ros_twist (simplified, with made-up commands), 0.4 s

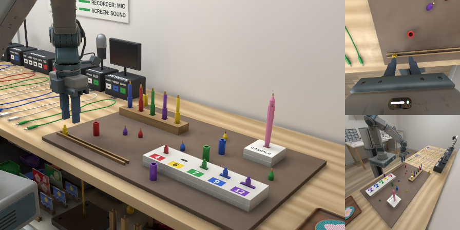R 421 -10 879, -1 -1 -100, -23 -97 1, 34. Camera -398 -722 1281, 84 41 -35, 45 -89 3

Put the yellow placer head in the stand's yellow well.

twist: {linear: {x: 0.005, y: 0.052, z: -0.015}, angular: {x: 0.00, y: 0.00, z: 0.00}}
gripper: {position: 0.034}
